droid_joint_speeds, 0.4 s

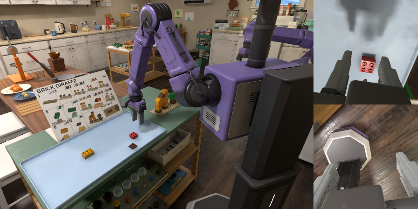R joints 155 70 51 129 79 119 -167, 355 -260 291, 0 0 -100, 0 -100 0, 94. L joints 155 14 -21 127 1 -29 -77, 369 383 84, 0 -1 -100, -90 -44 0, 45. Torso joints 688. Base. Camera -465 564 618, 84 -29 -46, -34 -94 -2

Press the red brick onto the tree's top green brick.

[0.00, 0.00, 0.00, 0.00, 0.00, 0.00, 0.00, 0.00, 0.01, 0.15, -0.19, 0.03, -0.14, 0.12, -0.17, 0.53, 0.000, 0.000, 0.000, 0.000]
